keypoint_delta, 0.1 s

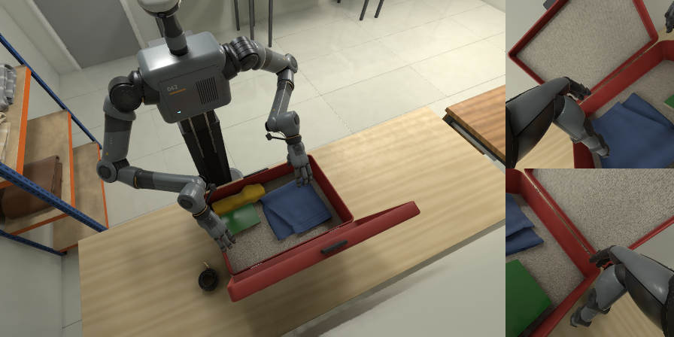R -162 968 311, -1 100 2, 68 2 -73, 96, tips 17 -14 121, 29 107 122, 6 110 123, -18 109 120. L 142 909 538, 6 98 -16, -34 17 93, 96, tips 17 13 122, 29 -105 124, 6 -107 124, -18 -107 121. Base. Camera 1172, -3 85 53, 100 4 0

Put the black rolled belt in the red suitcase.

R473498476504506487514494497t500504502i500498501m500497501r500499501 L500500500t500500500i500498500m500500500r500501500 B500500500
